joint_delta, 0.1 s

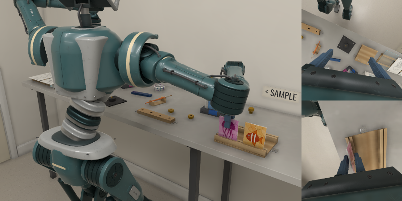R joints 114 111 -120 125 -101 90 -64, 262 -459 87, 0 0 -100, 99 -17 0, 19. L joints -24 130 38 118 126 -80 46, 367 255 285, 0 0 -100, 0 100 0, 110. Torso joints 374. Base. Camera -747 -707 562, 81 47 -35, 50 -87 -1

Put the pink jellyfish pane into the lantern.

R500500500500500500500481 B500500500
